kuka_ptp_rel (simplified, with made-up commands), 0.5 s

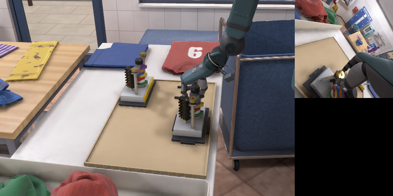R joints 50 26 141 -26 -18, 331 -315 171, -11 -16 -98, 81 -58 0, 11, tips 16 28 125, 15 64 126, 6 45 66. Torso joints 764. Base. Camera 932 547 805, -38 -77 -52, -88 48 -5

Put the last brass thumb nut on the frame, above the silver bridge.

PTP_REL {A1 0.90, A2 -0.24, A3 -0.75, A4 1.89, A5 7.50}
GRIP(28.6)
SET_thumb({thumb_x -1.1, thumb_y -24.3, thumb_z 1.1})
SET_index({index_x -0.9, index_y 23.4, index_z 1.0})
SET_middle({middle_x 0.1, middle_y 0.0, middle_z 3.3})
